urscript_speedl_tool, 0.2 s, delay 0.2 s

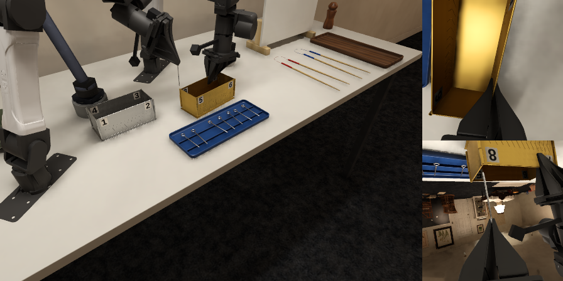R -99 333 740, 85 46 -24, 26 2 96, 2. L -9 434 820, -10 99 -11, -70 1 71, 1. Camera 489, 0 64 77, 100 0 0

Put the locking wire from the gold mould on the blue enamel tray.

speedl(in_tool([-0.003, 0.000, -0.001, 0.00, 0.00, 0.00]), a=5) # right
rq_move(255) # right
speedl(in_tool([0.000, 0.000, 0.000, 0.00, 0.00, 0.00]), a=5) # left
rq_move(255) # left
